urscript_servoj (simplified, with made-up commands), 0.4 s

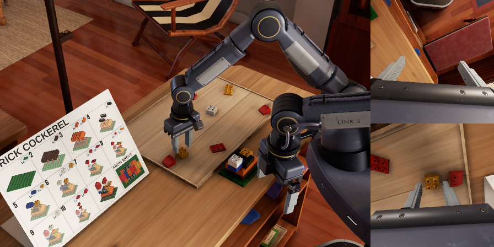R joints 12 40 -16 86 -10 47 56, 495 -402 52, 0 0 -100, 96 29 0, 42. L joints -35 29 -6 87 -15 75 35, 444 41 268, 0 0 -100, 0 100 0, 110. Torso joints 511. Base. Camera 929 653 1084, -30 -71 -64, -92 38 1
right: servoj([0.2156, 0.7049, -0.2834, 1.4963, -0.1820, 0.8185, 0.9730])
right: rq_move(158)
left: servoj([-0.6108, 0.5070, -0.0998, 1.5112, -0.2633, 1.3125, 0.6108])
left: rq_move(0)
set_torso([0.511])
set_base([0.000, 0.000, 0.0000])

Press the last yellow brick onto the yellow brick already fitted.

right: servoj([0.2475, 0.7489, -0.2594, 1.4966, -0.1992, 0.7710, 0.9852])
left: servoj([-0.6111, 0.5064, -0.0997, 1.5101, -0.2632, 1.3142, 0.6107])
set_base([0.000, 0.000, -0.0002])
